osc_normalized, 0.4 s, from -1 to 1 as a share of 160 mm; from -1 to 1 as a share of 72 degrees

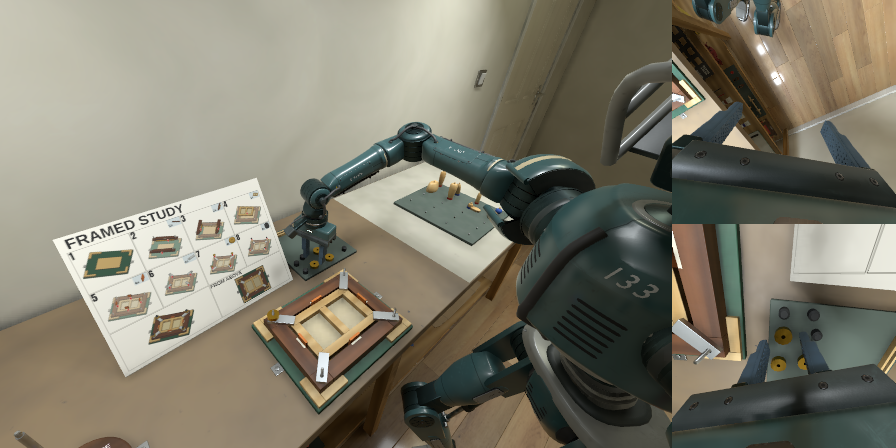R 491 -364 854, -1 -1 -100, 86 -51 0, 42. L 349 290 1057, 0 0 -100, 0 100 0, 110. Base. Camera 482 296 1432, -6 -82 -57, -100 3 6

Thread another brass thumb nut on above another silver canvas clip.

[-0.010, -0.003, -0.124, 0.005, -0.004, -0.016, 0.23, 0.000, 0.000, 0.000, 0.000, 0.000, 0.000, -1.00, 0.000, 0.000, 0.000]
